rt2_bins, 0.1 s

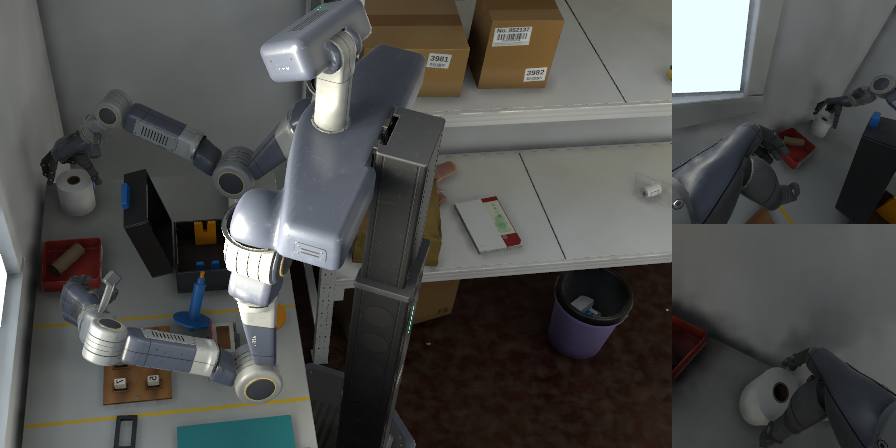R 672 -101 84, 0 0 -100, 95 30 0, 96, tips 15 -9 124, 23 101 126, 7 103 125, -10 41 66, -21 39 59. L 427 208 149, 4 -81 -58, -100 -1 -5, 42, tips 14 -18 125, 21 -75 126, 4 -75 125, -13 -76 121, -28 -78 109. Base. Camera -290 1159 1549, 17 -67 -72, -95 -31 7

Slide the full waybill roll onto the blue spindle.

0 127 128 125 128 128 128 2 128 128 128 128 128 128 128 128 128 128 128 128 128 128 128 128 128 128 128 128 128 142 128 128 128 128 128 128 128 128 128 128 128 128 128 128 128 128 128 128
